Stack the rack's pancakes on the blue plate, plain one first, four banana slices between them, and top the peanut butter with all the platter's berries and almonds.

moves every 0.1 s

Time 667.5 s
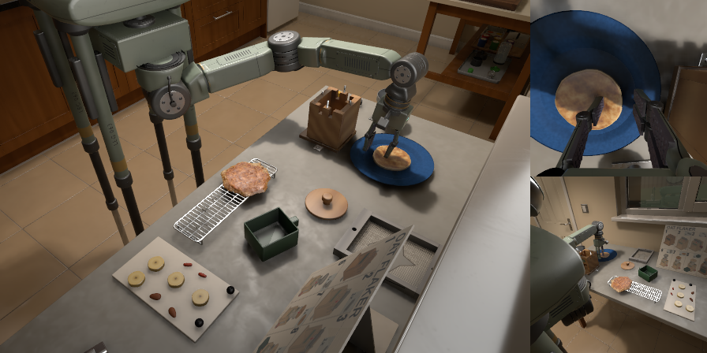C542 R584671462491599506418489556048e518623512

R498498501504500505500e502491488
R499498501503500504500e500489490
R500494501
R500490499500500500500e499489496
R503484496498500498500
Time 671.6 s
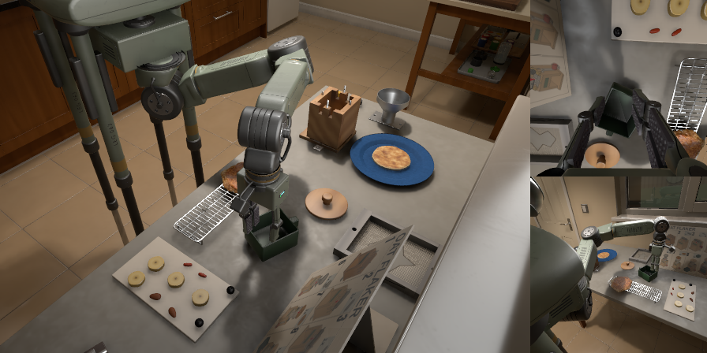C542 R502655375500600500417500556044e518606460

R461501464
R460500464
R461500464
R462502465
R468506471
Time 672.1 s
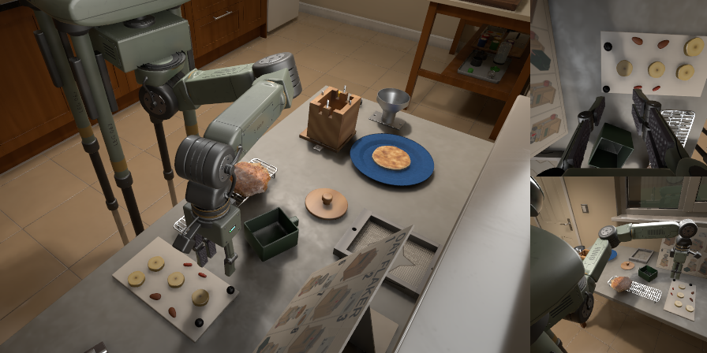C542 R479656353500600500417500556044e508606437

R477510478
R486512486
R494512494
R499508499
hold
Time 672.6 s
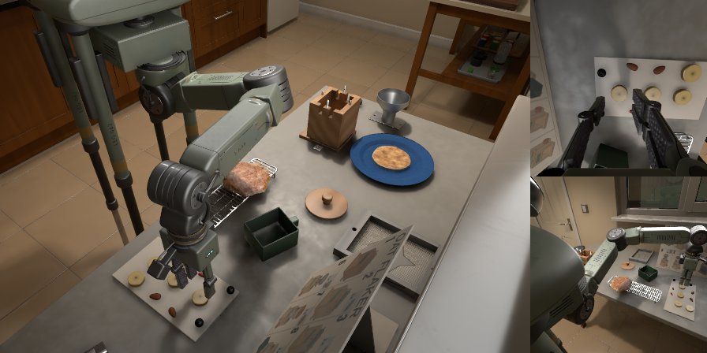C542 R472662346500600500417500556044e505608430

hold
hold
R500505500
R500510500
R500516501
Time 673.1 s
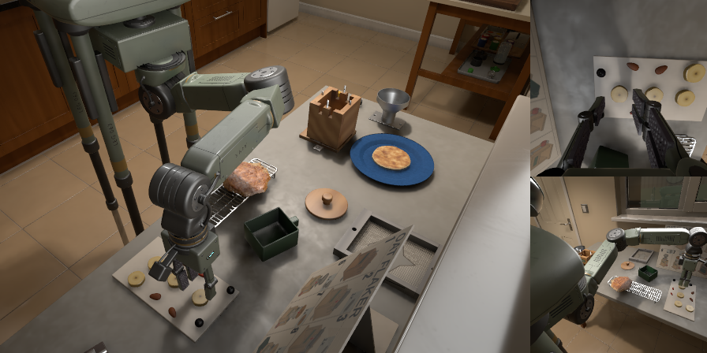C542 R472664346500600500417500556044e505609430

R500520501
R501519501
R500515500
R500511500
R500507500
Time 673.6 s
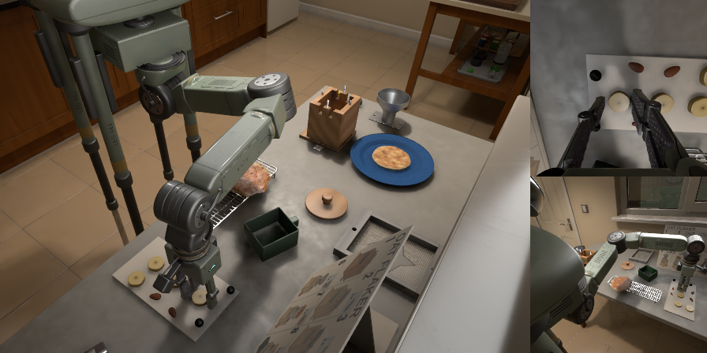C542 R472672347500600500417500556044e507613430

R501505500
hold
R501505500500500500500
hold
R500504500
R500501500
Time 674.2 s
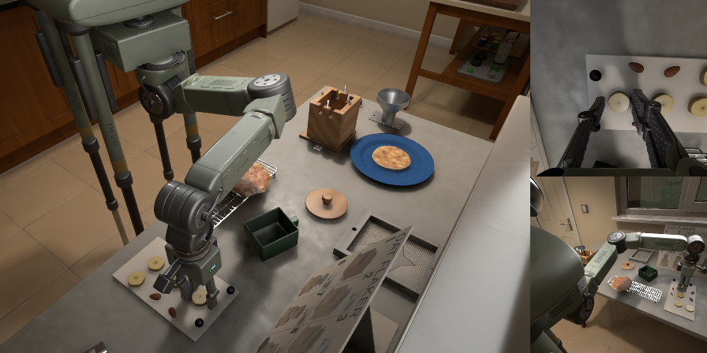C542 R472672347500600500417500556044e507613430

R500498500500500500490
R501498500500500500490
R501498500500500500487
hold
hold
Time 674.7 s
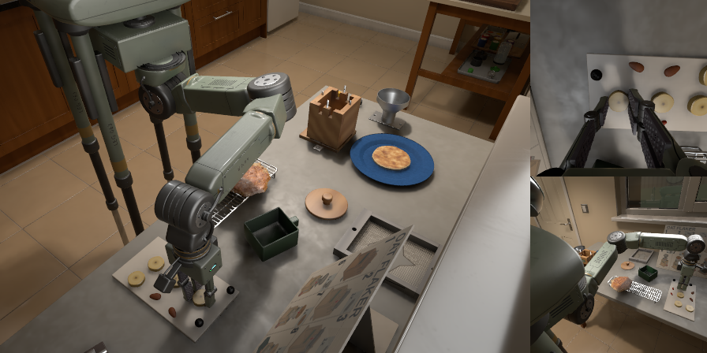C542 R472672347500600500417500556031e507613430

hold
R499499500
R500495500
R500490501
R500483500
R500478500
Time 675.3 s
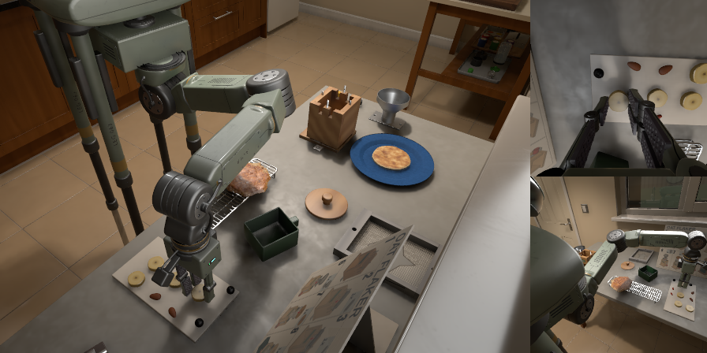C542 R472667347500600500417500556031e506611430

R500481500
R500487500
R500494500
R500498500
R500500500
hold
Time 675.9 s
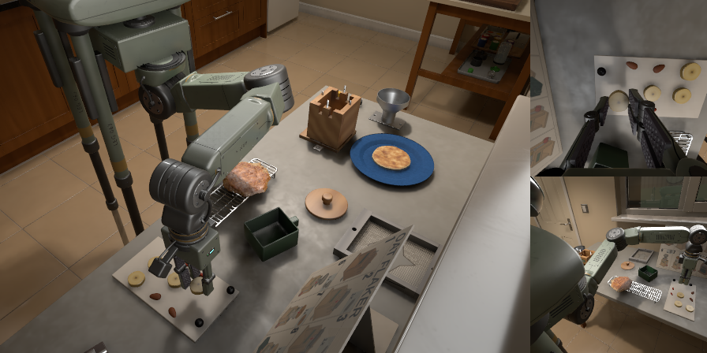C542 R472661347500600500417500556031e505608430

hold
hold
R504498504
R511496509
R521493516
R529491524
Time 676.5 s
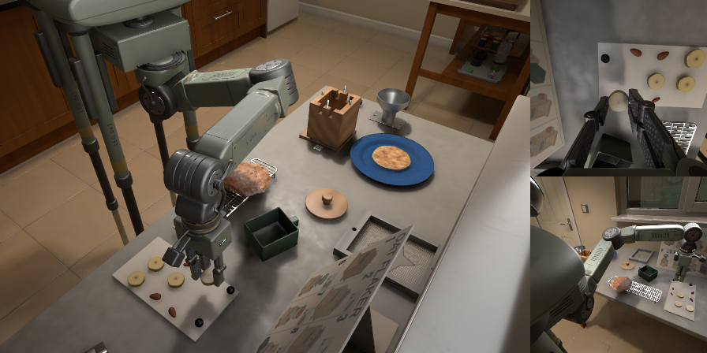C542 R477660351500600500417500556031e508607435

R535489529
R539489532
R541491534500500500500
R541494534
R541495534
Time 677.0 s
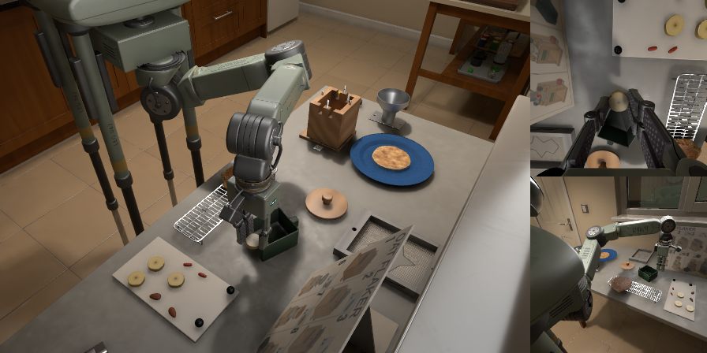C542 R500654370500600499417500556031e517606456

R540496533
R541497533
R542498534
R541500534
R540500533
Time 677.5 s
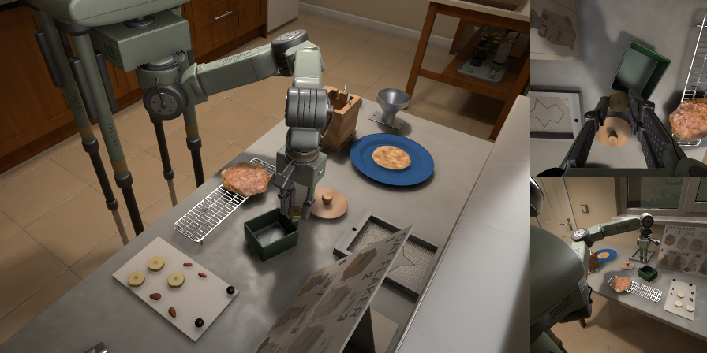C542 R522653389500600500417500556031e521608476

R540500533
R541500534
R542500535
R541500533
R542500534
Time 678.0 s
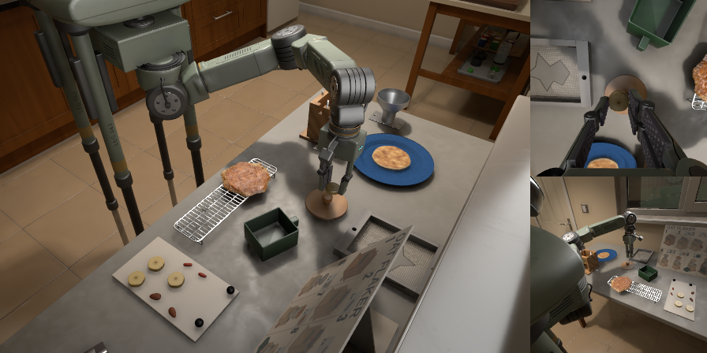C542 R545653407499600499417500556031e521611491

R540501534
R542501535
R542501534
R542501534
R541502534
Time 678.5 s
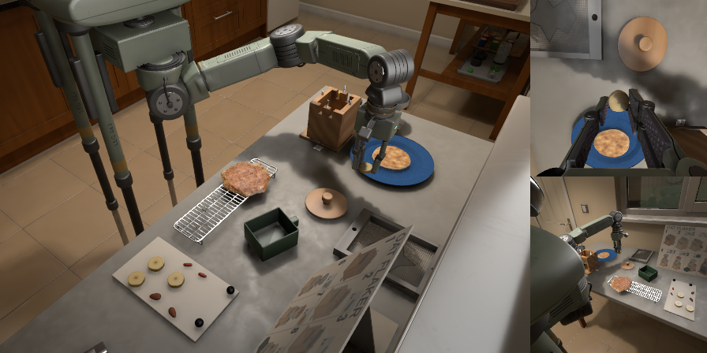C542 R565654424499600500417500556031e520613500

R540503533
R541504534
R541506534
R540509532
R539515532
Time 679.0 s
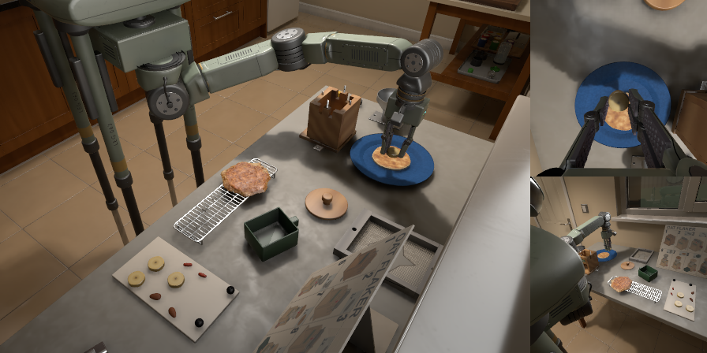C542 R587656443499600500417499556031e521616500

R535520528
R526523520
R515524511
R507520504
R502515501500500499509
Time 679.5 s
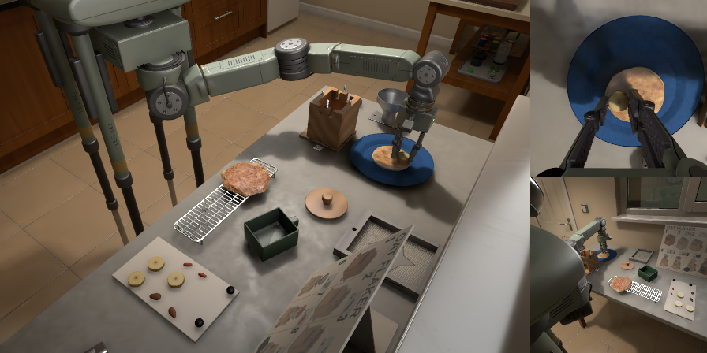C542 R599669453499600500417500556031e523622498

R500507499
hold
hold
R500500500
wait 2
R500494500
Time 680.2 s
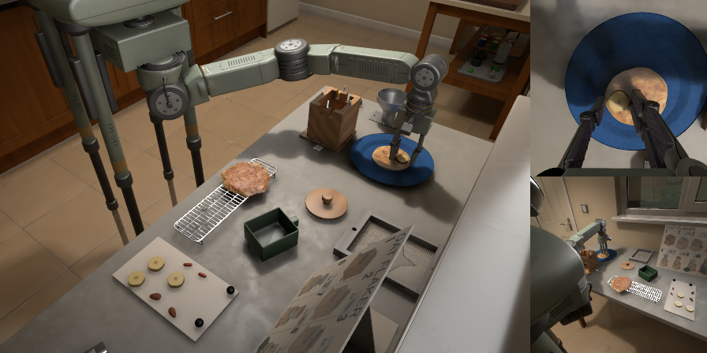C542 R599670453500600500417500556040e523623499

R499486499500500500504
R494475496
R487468491
R475469483
R465475476
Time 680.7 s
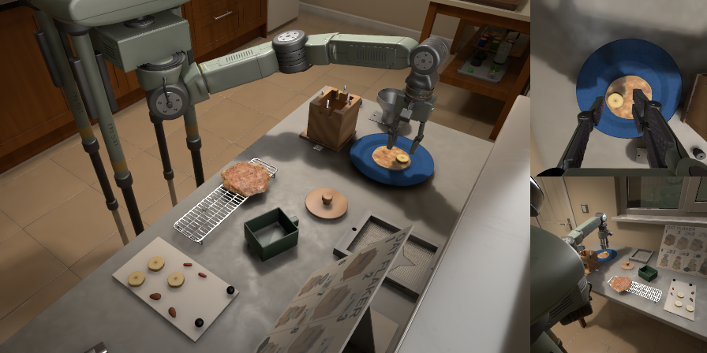C542 R593657449500600499417501556044e521616500

R460481473
R458486472
R456490470
R455492469
R455495470
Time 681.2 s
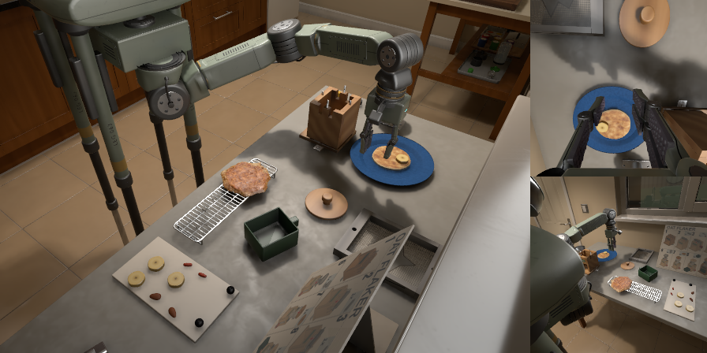C542 R570649433501600500417501556044e518611504

R456496470
R455497469
R456499470
R456500470
R456500470
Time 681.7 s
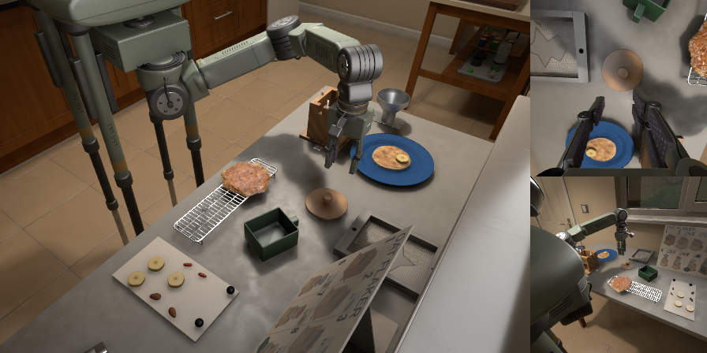C542 R546648417501600500417501556044e518608500

R455500470
R456500469
R456500470
R455500470
R456500470
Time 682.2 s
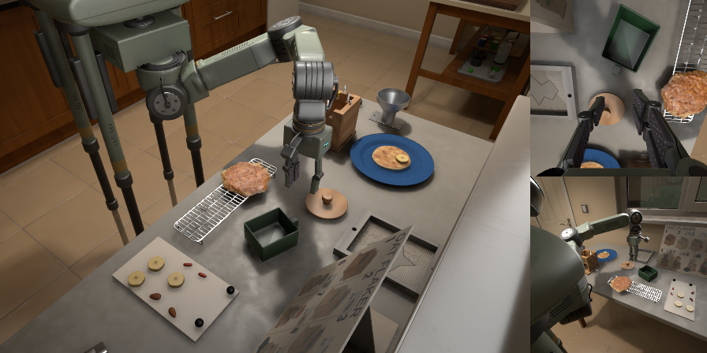C542 R524648402501600500417500556044e519604489

R455500469
R456500470
R457500471
R457501471
R456502471e499508460
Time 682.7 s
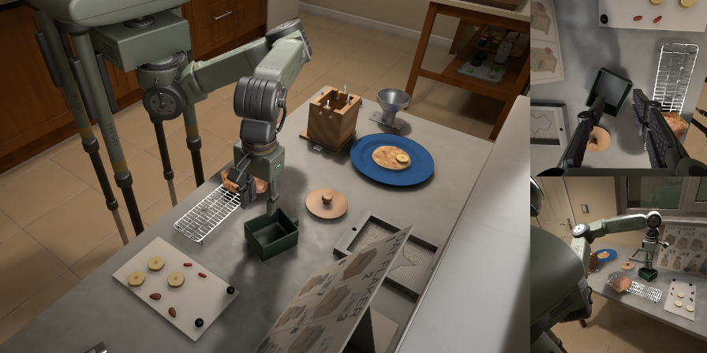C542 R500648385501600500417500556044e517600471

R455502470e498511457
R457503470
R456505470
R455507470
R457510471
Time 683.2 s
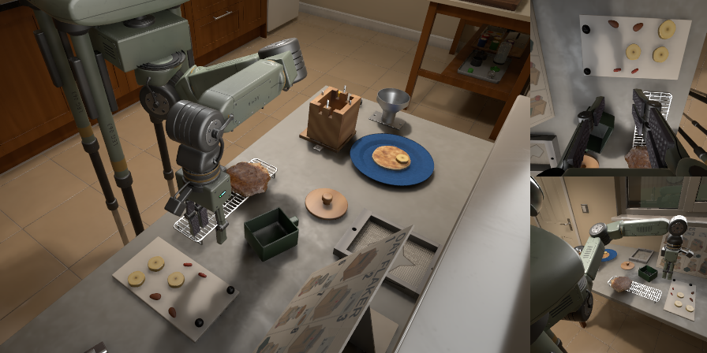C542 R476650369500600500417500556044e512602448

R461513474
R468516478
R477517484
R487516491
R494514497
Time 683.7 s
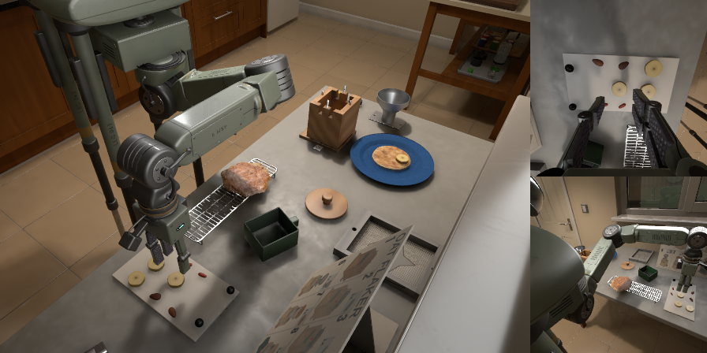C542 R458659357501600500417500556044e506604433

R498508499
R500502500500500501500
hold
hold
R500506500
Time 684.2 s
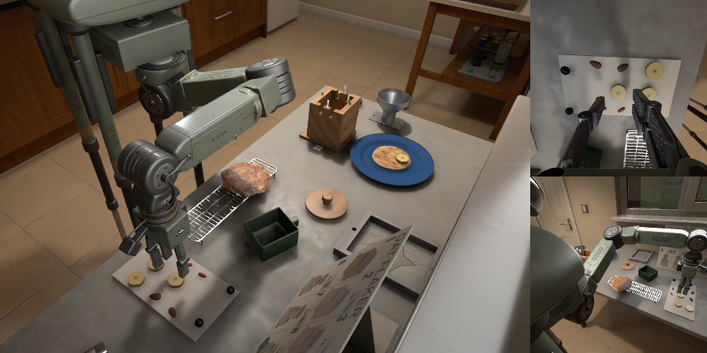C542 R458661357500600500417500556044e506605433

R500512500
R500518500
R500521500
R500519500
R500514499
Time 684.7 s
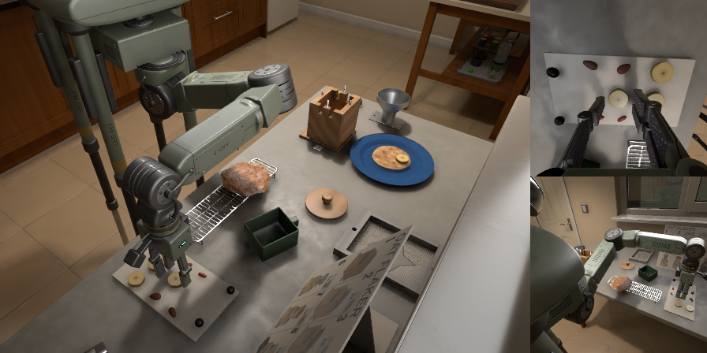C542 R458669357500600500417500556044e507609433

R500508500
hold
hold
R500499500500500500487
hold
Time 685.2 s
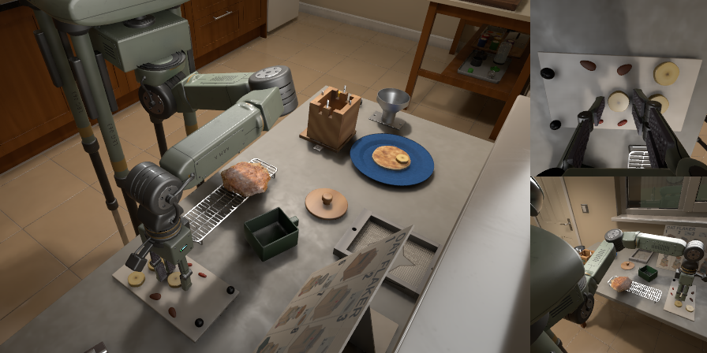C542 R458672357500600500417500556043e508610432

R500500500
hold
hold
R500500500500500500497
hold
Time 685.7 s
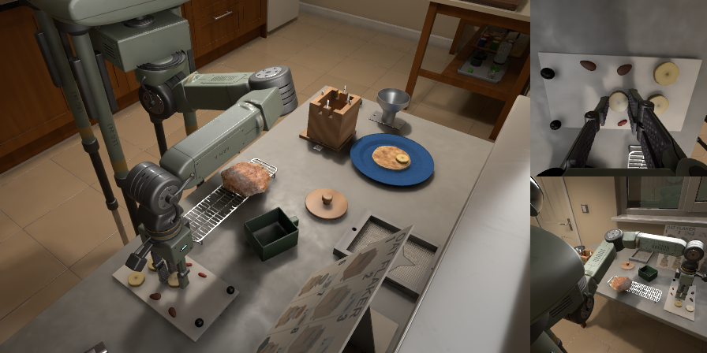C542 R458672357500600500417500556030e508610432

hold
hold
R500496500
R500490500
R500482500
R500477500
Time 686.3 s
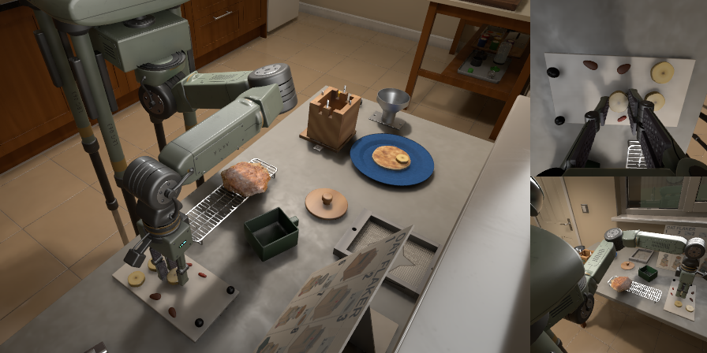C542 R458668357500600500417500556030e507608433

R500480500
R500487500
R500494499
hold
R500500500
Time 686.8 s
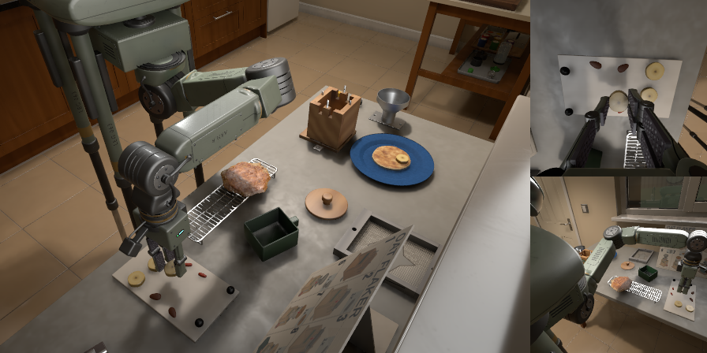C542 R458661357500600500417500556030e506605433

hold
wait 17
R505498504
R512496509
R523492517
R532490525
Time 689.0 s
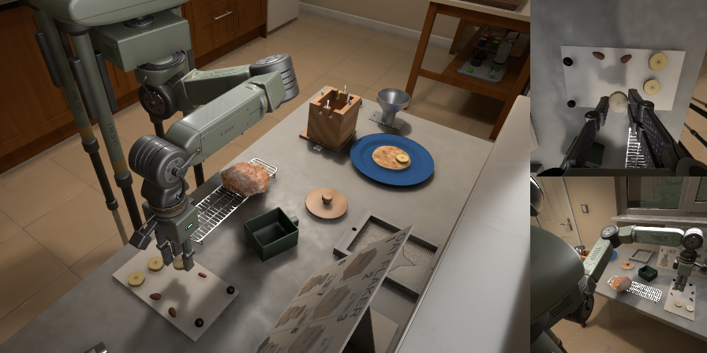C542 R463660360500600500417500556030e509605439

R540489530
R543490532
R544492533
R544494534
R545495534
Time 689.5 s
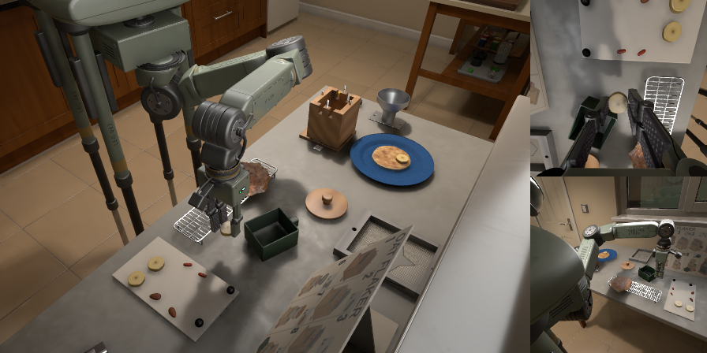C542 R486655378499600499417500556030e518605463

R544496534
R545497534
R544498533
R544499533
R544500533
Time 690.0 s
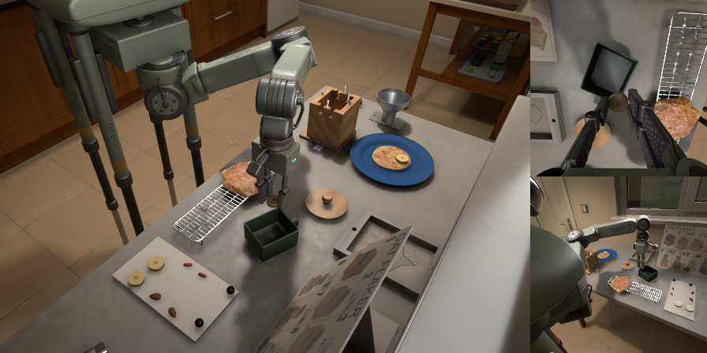C542 R510653397499600499417500556030e521609485

R545501534
R545500533
R545500533
R543500533
R544500534e492497525
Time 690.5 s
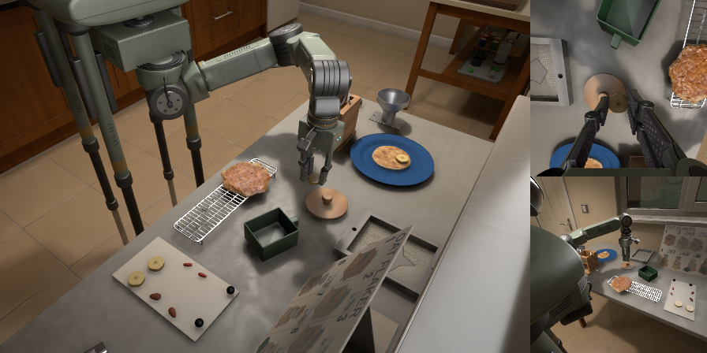C542 R532653414499600500417499556030e520613502

R545500534e490491522
R544500533e493496517
R545501534
R545502534500500499500
R545502534
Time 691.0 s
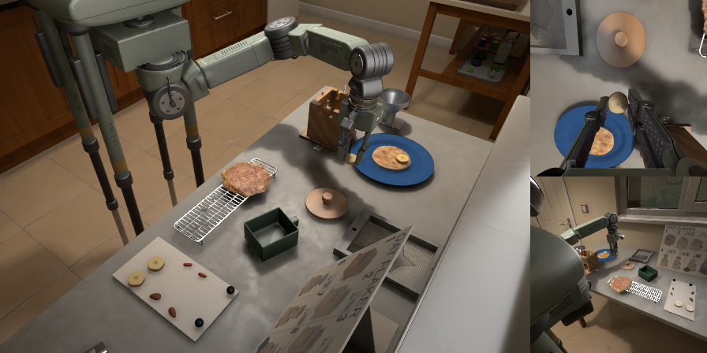C542 R557653432499600500417499556030e516613511

R544502533
R544504533
R543506532
R544508533
R544514532
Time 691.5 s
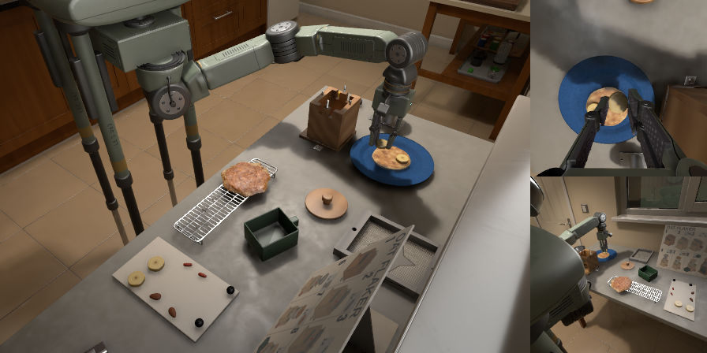C542 R583656453499600499417499556030e518616511

R540519528
R530523521
R519525513
R509521505
R503516501501500499510
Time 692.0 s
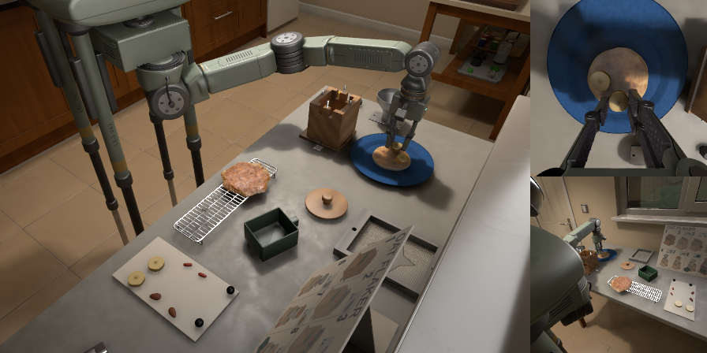C542 R597668463499600499417500556030e520622507

R500508499
hold
hold
hold
hold
R500493500
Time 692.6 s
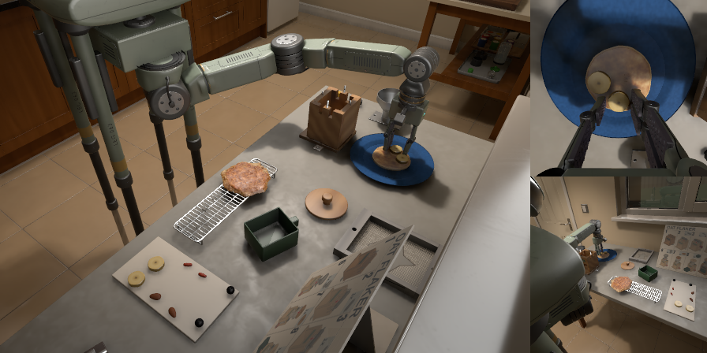C542 R597670463500600500417500556040e520623508

R498485499500500500504
R492474495
R484467490
R471468482
R461475475
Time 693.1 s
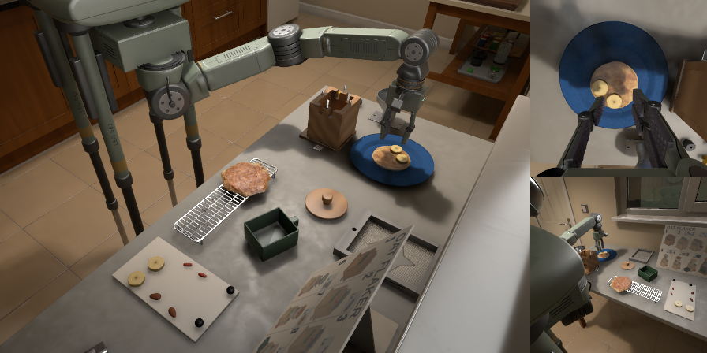C542 R590656459500600500417500556044e518616509

R457482473
R455487472
R453490470
R454493470
R452495470
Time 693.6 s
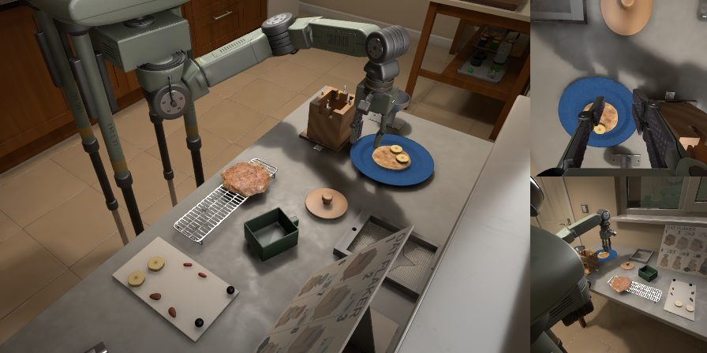C542 R566649443501600501417500556044e515611514

R452496470
R453498470
R452499469
R452500469
R453500470
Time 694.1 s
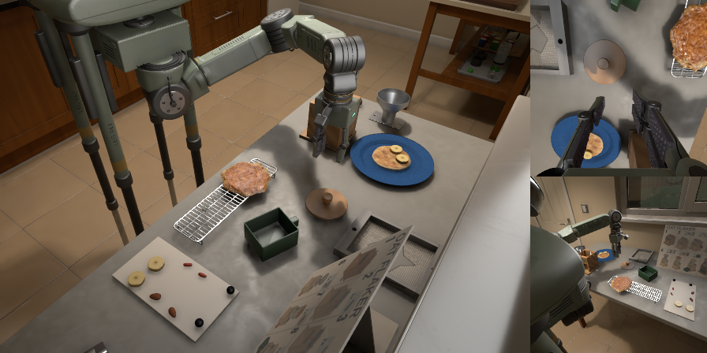C542 R542648428501600501417500556044e514607511

R454500470
R452500469
R453500470
R452500470
R452500470
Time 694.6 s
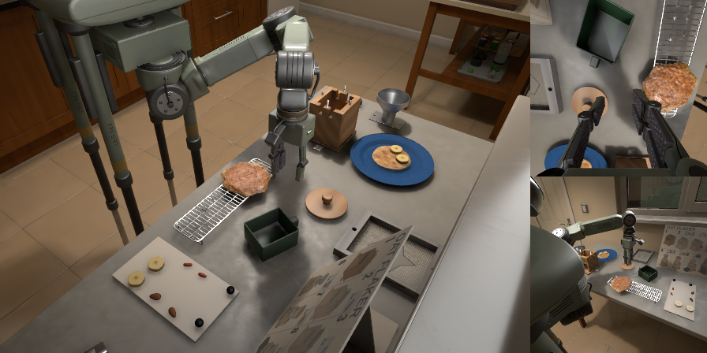C542 R514648411500600501417500556044e516602499

R453500469e507502465
R453500470e507504462
R454501471e502497462
R452500470e501499457
R453501470e501505454
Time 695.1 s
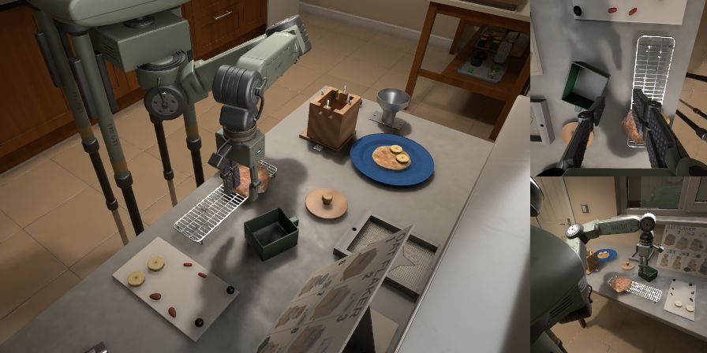C542 R488648394500600501417500556044e518601478

R454503470e497502454
R453504470e492498454
R454504471e492507451
R453506470e489509449
R454510471
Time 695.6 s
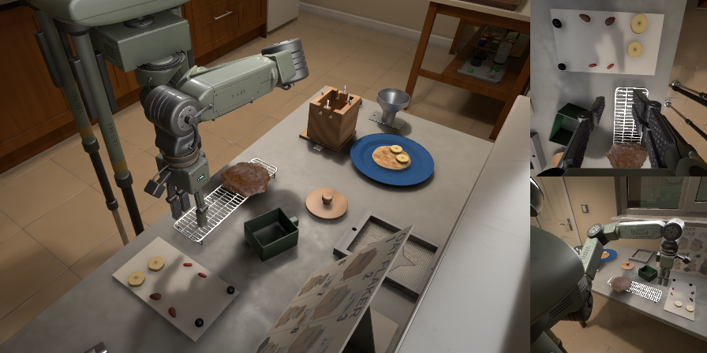C542 R463650378500600501417500556044e514603450

R457513473
R464516477
R474517483
R486516490
R494514496
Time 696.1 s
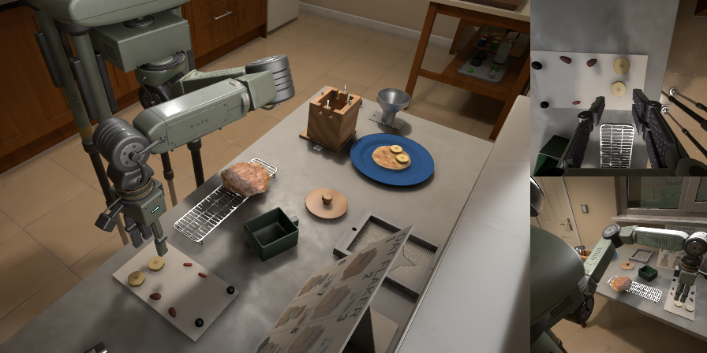C542 R446659367500600501417500556044e506604434

R499509499
hold
hold
hold
R500506500
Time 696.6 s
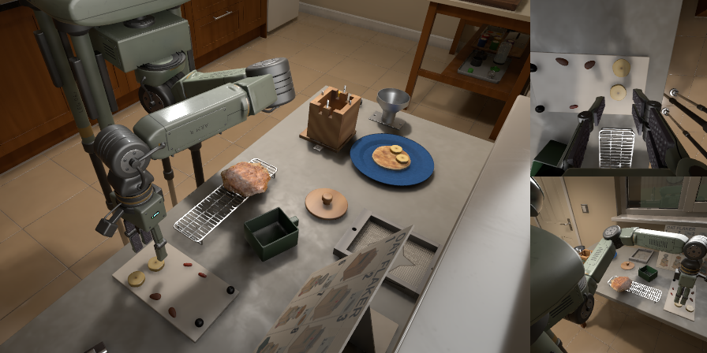C542 R445661366500600500417500556044e506605433

R500512499
R500518499
R501521499
R501519499
R500514500
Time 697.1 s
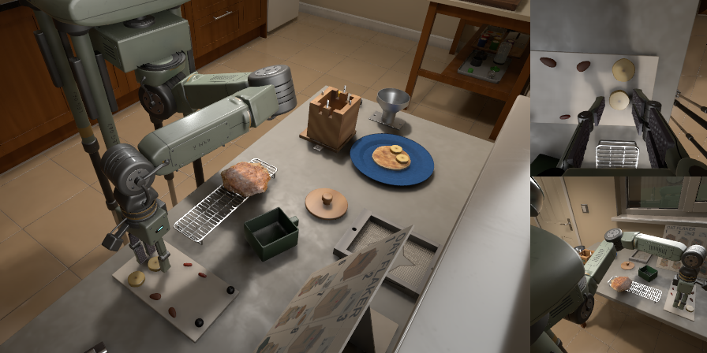C542 R446671366500600500417500556044e507609432

R499507500
hold
hold
R500500500500500500487
hold
hold
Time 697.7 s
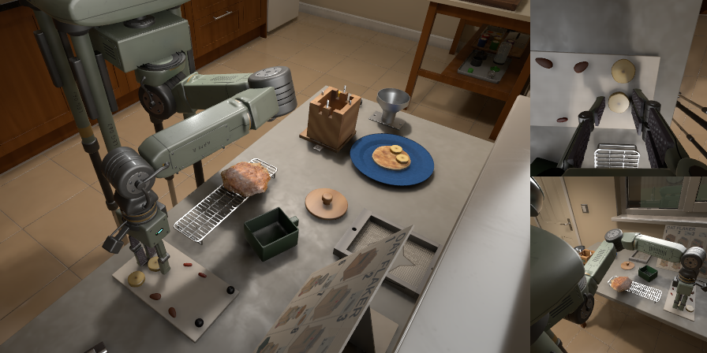C542 R446672366500600500417500556040e507610432

hold
hold
hold
R501499500
R501495500
R500490500
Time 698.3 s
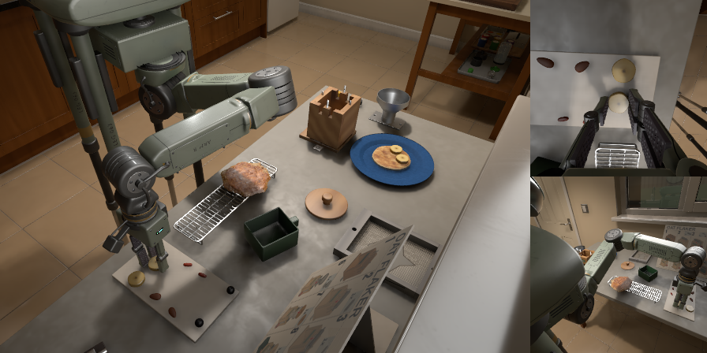C542 R446671366500600500417500556031e507609432

R500483500
R500478500
R500480500
R500487500
R500494500
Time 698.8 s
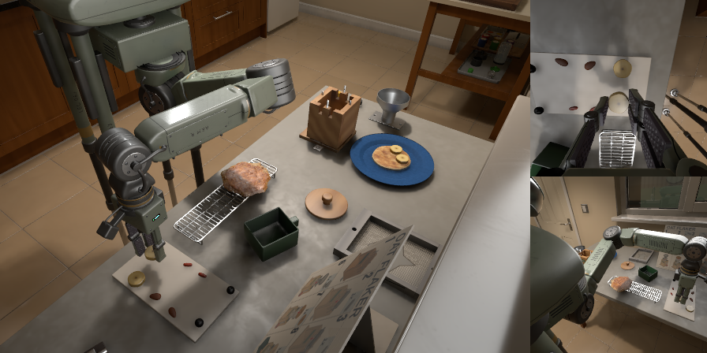C542 R446662366500600500417500556031e506605433

hold
R500500500
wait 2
R505498503
R512496507
R523493513
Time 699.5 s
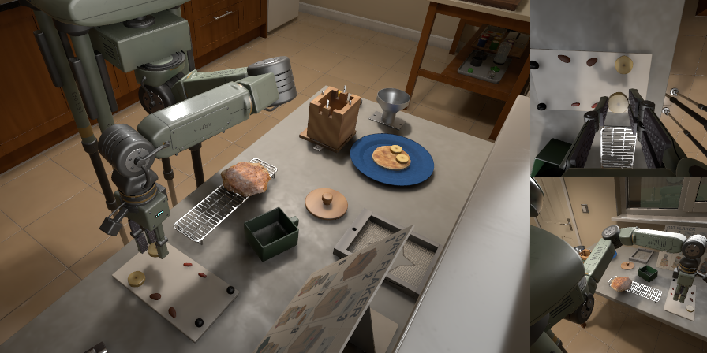C542 R448660368500600500417500556031e507605436

R532490519
R540490523
R544490526
R545492527500500500500
R545494527
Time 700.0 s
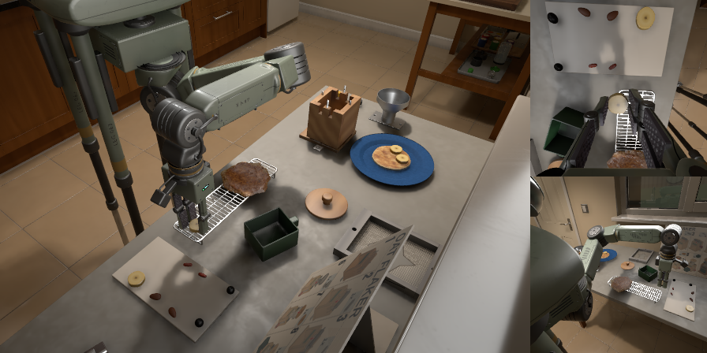C542 R467656379500600500417500556031e517606457

R547495527
R546496527
R545497526
R545498526
R547499527
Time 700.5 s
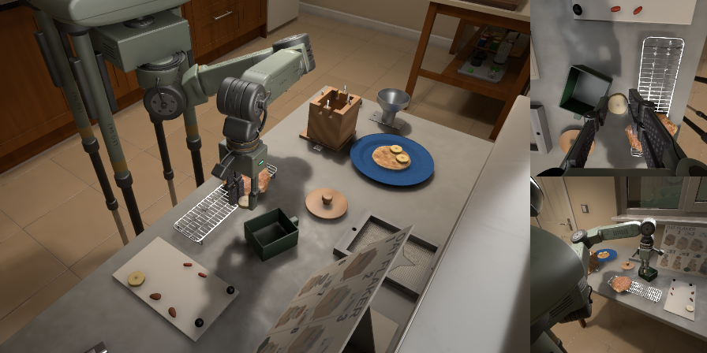C542 R495653395499600499417500556031e522611480

R546500527
R545500527e495496535
R547500527e493494534
R546500527
R545501526
